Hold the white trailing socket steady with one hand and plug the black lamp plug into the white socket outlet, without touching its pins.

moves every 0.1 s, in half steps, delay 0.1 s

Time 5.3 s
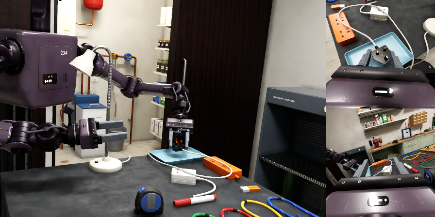C510 R481562489596489526528518406070e341556451 L526592558499561421400501502051e466552655

R504500501496500501500 L461428559478492526500e459480551
R506502500 L458438562476494527500e452484549
R510502500496500501500 L460446562474494527500e448484546
R511502501 L459448560474492529500e446494538
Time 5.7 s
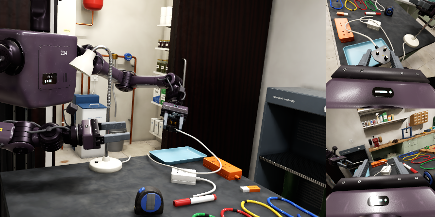C510 R483562490596490526528516405070e343557451 L518577571493546412402482498051e457546667

R511502503498498500500 L460450555475494531500e449510525
R509502504498496500500 L460452553477496531500
R511502503 L463454550477496531500
R512502505499498502500 L465454548477496531500e460508512
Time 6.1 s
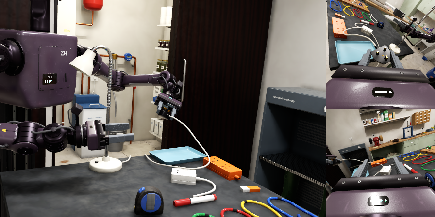C510 R486563490596491528529514405070e346558452 L510567584490528405408460498051e445547674

R513502509500496502500 L466456544479498532500e463492517
R513502511500494502500 L466458537480500534500e470494514
R515504509501496504500 L468460531482502533500e478496510
R515500509503496503500 L471462524484504533500e481496507
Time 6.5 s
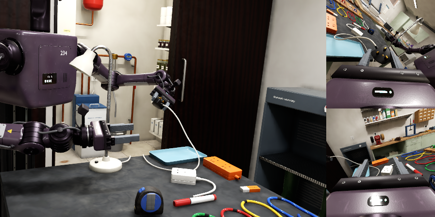C510 R489564492595493531532515406070e349561452 L503557593486509401421438505051e436548677

R513502511503494503500 L473466517484506535500e484498504
R511502512502494501500 L476470510486506534500e488504501
R511500512502496501500 L478472503490506533500e491508498
R511498512503496503500 L481476497492508535500e493508498
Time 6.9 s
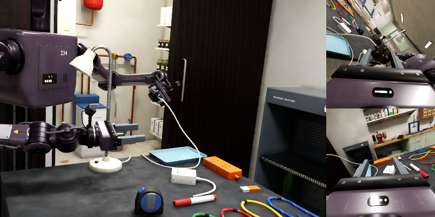C510 R493564495594494535535518408070e353563453 L498550596482494402441421515051e432548678

R511500512503494503500 L484480487493508537500e497514495
R511500512504494501500 L486484479497510536500e503522487
R509500512504494501500 L490486469499510535500e510528481
R509500512505496503500 L495492462500508535500
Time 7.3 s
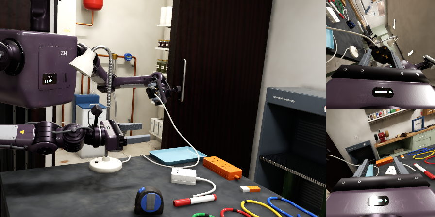C510 R496565498592495538539521410070e357565453 L495546593478485404466408522051e431552676

R509500510503496503500 L497496455504508534500
R509500510502496501500 L500500449507508535500
R509498510504496501500 L503504439509508535500
R507500511505496503500 L508508434513508534500
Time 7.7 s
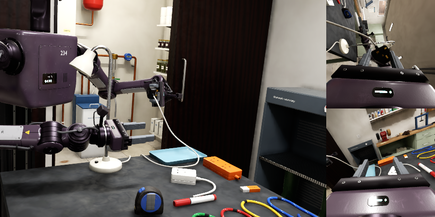C510 R499565501591495541541524412070e361566454 L495546582476482405495402520051e435559671

R506500509502496501500 L511512429515506533500
R504498507502496501500 L512516425515504533500
R504498507502496501500 L513518419516504533500
R504500507502496501500 L516520414520504532500
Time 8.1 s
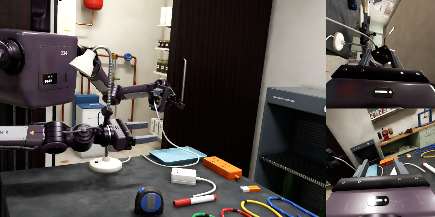C510 R501565503590496544543527414070e363567455 L498549566475486404522403509051e442564664

R504500507502496501500 L519524411522502530500
R504498507502498501500 L520526408522500530500e549518438
R504498507502498501500 L522528406522498530500
R502498508502498500500 L523530403524498529500
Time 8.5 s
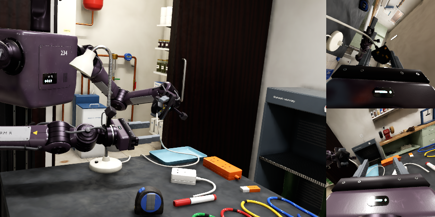C510 R502565505589496546545529415070e366567455 L503555545475495403544411493051e453568652

R501498506502498500500 L525530401526498529500
R503498505502498501500 L523530403525498527500
R503498505502498501500 L521530410525498525500
R501498506502498500500 L520526423522498521500
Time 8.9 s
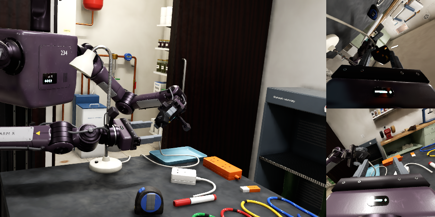C510 R504565506588496547546531417070e367568456 L509562524475508403563425478051e464568637

R500498506502498500500 L514520441516498516500
R500498506502498501500 L508514459511498512500
R499500504 L503506481505500505500
L501500496
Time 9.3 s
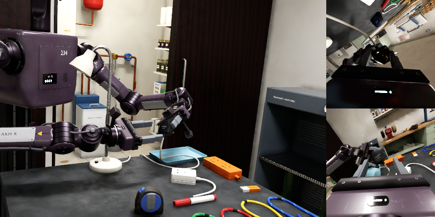C510 R504565507587495548547533418070e368568456 L512566511474515405571436471051e471566625

L499498502500500500500
R498498500
R500498502500500498497
R515498509
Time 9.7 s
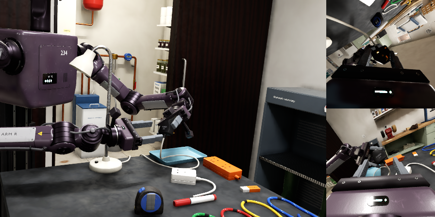C510 R504565507587495548547532418070e369569456 L512566511474516405571436470051e472565624

R527498518500500498500
R530496521
R528498520
R520496516
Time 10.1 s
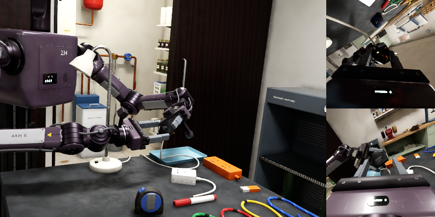C510 R510565510587494548547532418067e374570459 L512566511474516405571436470051e472565624

R515496511
hold
hold
R498500499500500500460
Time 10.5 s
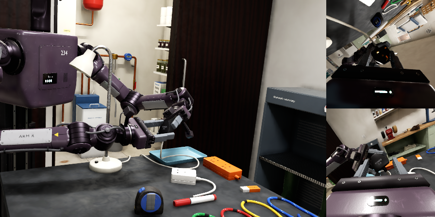C510 R513565512587494548547532418067e378571460 L512566511474516405571436470051e472565624

R498498500500500498460
R498498500500500498460
hold
R496498501
R496498501500500500460
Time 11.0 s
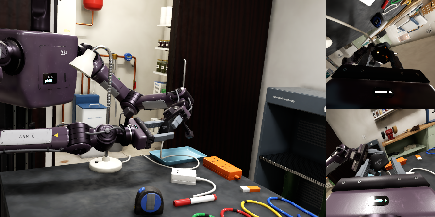C510 R514565512587494548548531418054e378571460 L512566511474516405571436470051e472565624

R498498499500500500490 L498498500500500500518
R498498499500500500490
R498498500500500500490
L496498501
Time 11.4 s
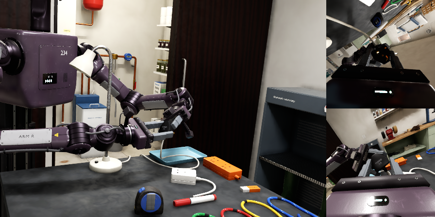C510 R513565512587494549548531418051e378571460 L512566511474516405571436470058e472565624

L497498503
L502496516
L506494532
L511490551
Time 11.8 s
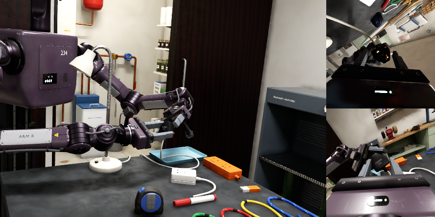C510 R513565512587494549548531418051e378571460 L512566513474516405571436470069e472565625

R498498500500500502500 L513488561500500498535
R503502495502504508500 L508494541498504484500
R509506487504510516500 L501500514497508472500
R513506484505512519500 L498502500498510466500
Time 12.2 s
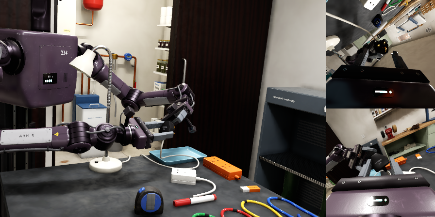C510 R514565512588496547546533418051e379571460 L515564523474517405567432470069e472563631

R511506485505512519500 L498504499500510465500
R511506487505512519500 L498504499498510466500
R511506487505512519500e516504506 L498504500498510466500
R510508489503512520500 L498504500498510466500
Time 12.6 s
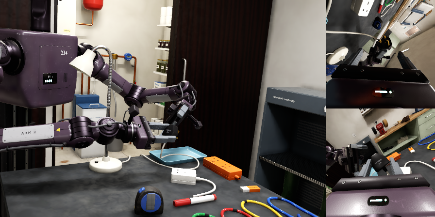C510 R517567509592508539532542415051e381571460 L515566523472522407545417467104e474559632

R509508487503512520500 L500506500498510466500
R509506487502510518500 L500506500498510466500
R507508488502510518500 L500508498498510466500
R508510490501512520500 L501508498498510466500
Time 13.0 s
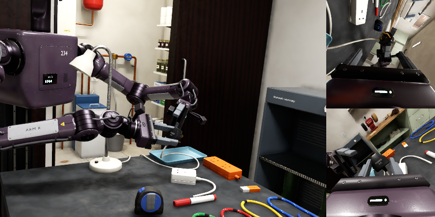C510 R520569506593521531518548414051e384571461 L516567523471528408518408466104e477556633

R508510490501512520500 L502510500498510466500
R506510492501510520500 L502510500498510466500
R506508492499510521500 L501510498498510466500
R506510492499512521500 L503510497496510466500
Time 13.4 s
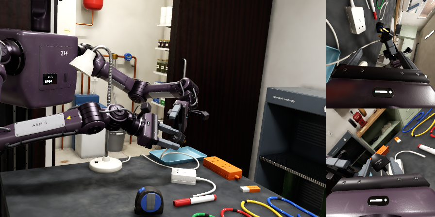C510 R522572504591535524503551414051e389569462 L517570523472534410490406468104e478553633

R504510493499512519500 L503512497496510466500
R504510493497510519500 L503512497498510466500e504498491
R504508493497510519500 L505512495498510466500e503498489
R502510493497512519500 L504514493496510466500e504494493
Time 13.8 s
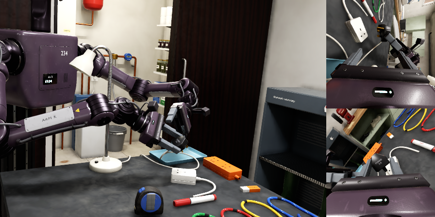C510 R524574502586549516488549413051e396567463 L518573522475539411463411472104e479551633

R501510496495510520500 L507514494496510466500
R501510496495510520500 L507514494498510466500
R501508498495512520500 L507516494498510466500
R501508498492512518500 L506516492496510466500
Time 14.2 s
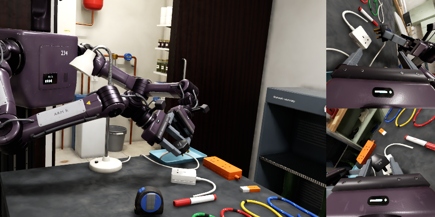C510 R525577501578562507474543414051e404564467 L520576521478542412439424478104e480550633

R500510498490510519500 L506516492496510466500
R498510499490510519500 L506516492496510466500
R498508499492512516500 L508516492496510466500
R496508501490512517500 L508518492496510466500
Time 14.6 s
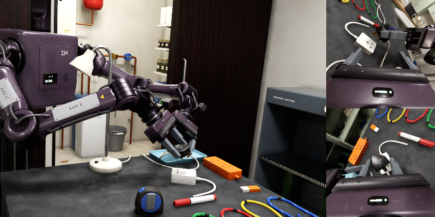C510 R526580500569573496461532414051e413561472 L523580519483545412419442487104e480549633

R496508501490512517500 L510518489496510466500
R494508501488512517500 L510520489496510466500
R494508501487512516500 L509520487498512466500
R495508503487512514500e529490540 L509518487496512466500
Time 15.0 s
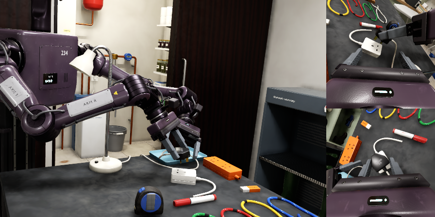C510 R526582501558580484449519416051e421558480 L526585517488546412406465495104e480549632

R492506502487512514500e523494544 L509518487496510466500
R491508504487512514500e519496543 L510522489496510466500
R493506504486510512500e515494535 L510518489496510468500
R494502501492506508500e511494518 L504510493497506480500
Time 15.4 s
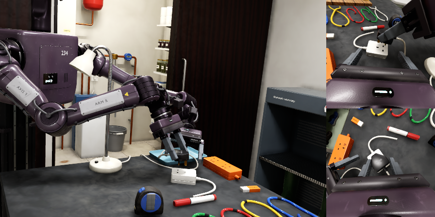C510 R525584501546584471441505420051e426558490 L528590514492546411400491505104e481549630

hold
hold
hold
hold
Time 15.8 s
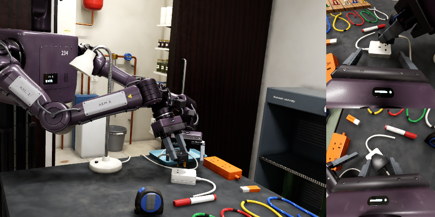C510 R525585502542584466438500421051e427558493 L529591513493545411400500508104e481549630

hold
R498504500 L497514486500500500494
R499508502500500498500 L498530474
R498508500 L497532470
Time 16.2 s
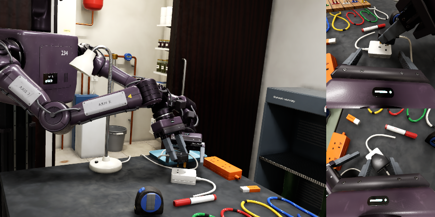C510 R525586502543584466438500421051e427557493 L529594512493545411400500508104e481550629

R498506500 L496526474
R497506503 L495520481502498500500
R497504503 L495514487
L496508493500500500500
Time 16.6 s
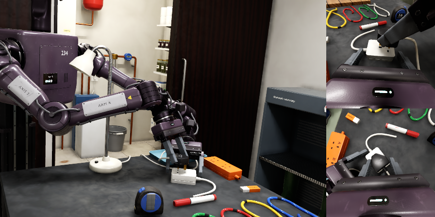C510 R525588502543584466438500421051e427557492 L529600506493546411400500507098e481552622

R496498499
hold
L496496499500500500460
L496496499500500500460
L496498501500500500460
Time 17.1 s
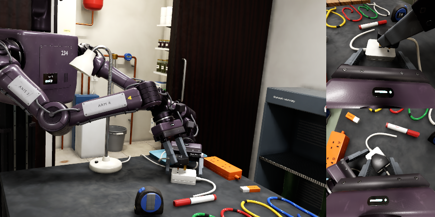C510 R525588502543584466438500421051e427557491 L529600506493545411400500507098e481552621

hold
hold
L498498499500500500460
L498498499500500500490
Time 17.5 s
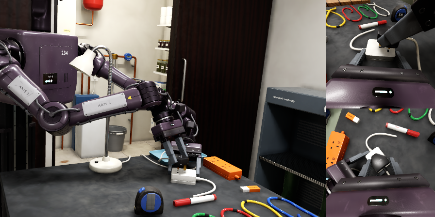C510 R525588502543584466438500421051e427557491 L529600506493545411400500507080e481552621

L496498499502500500490
L496498499500500500490
L496498501500500500500
L498498500
